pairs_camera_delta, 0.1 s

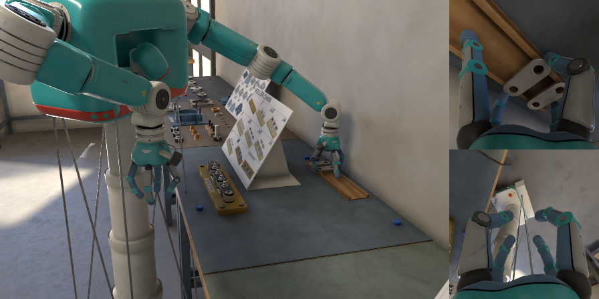R -154 96 903, 0 94 34, -100 -2 4, 44, tips 0 -29 123, 29 0 123, 0 29 123, -29 0 123. L 372 66 1509, 1 94 35, -97 9 -23, 76, tips 0 45 123, 81 0 120, 0 -44 123, -77 0 121. Base. Camera 597, -1 -94 -34

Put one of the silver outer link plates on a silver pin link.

R: position x=+0 y=+0 z=+0 thumb thumb_x=+0 thumb_y=+0 thumb_z=+0 index index_x=-1 index_y=+0 index_z=+0 middle middle_x=+0 middle_y=+0 middle_z=+0 ring ring_x=+0 ring_y=+0 ring_z=+0 | L: position x=+0 y=-13 z=-6 grip=-15 thumb thumb_x=+0 thumb_y=-26 thumb_z=-6 index index_x=+5 index_y=+0 index_z=-4 middle middle_x=+0 middle_y=+35 middle_z=-11 ring ring_x=+1 ring_y=+0 ring_z=+1 | base forward=+0 left=+0 turn_left=+0.0
